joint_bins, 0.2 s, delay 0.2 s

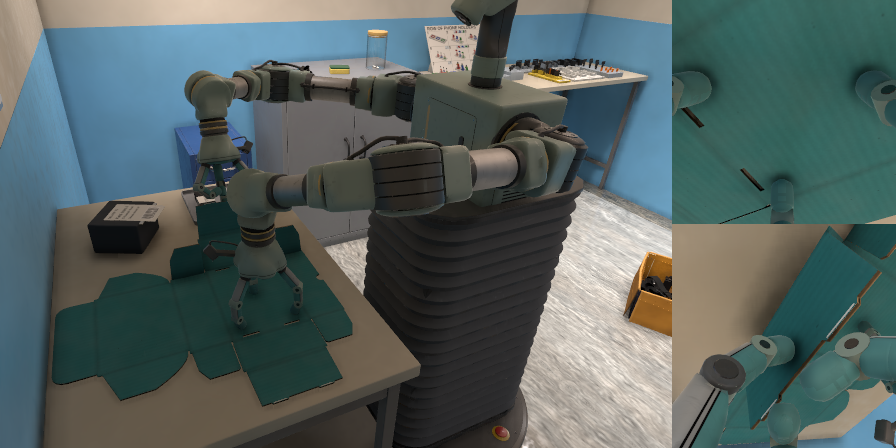R joints 91 42 -83 90 -106 99 107, 542 -174 119, 0 34 -94, 0 94 34, 10, tips 0 -1 147, 16 9 108, -16 9 109. L joints 101 16 -116 84 -100 81 -49, 540 70 17, 0 0 -100, 1 -100 0, 101, tips 0 57 147, 50 -29 146, -51 -31 146. Torso joints 271. Base. Camera 726 757 602, -38 -78 -50, -91 42 3

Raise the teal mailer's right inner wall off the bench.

126 112 129 126 124 124 143 19 128 128 127 128 128 128 128 128 128 128 128 128 128 128 128 128 181 128 128 128 128 128 128 128 128 128 128 128 128 128
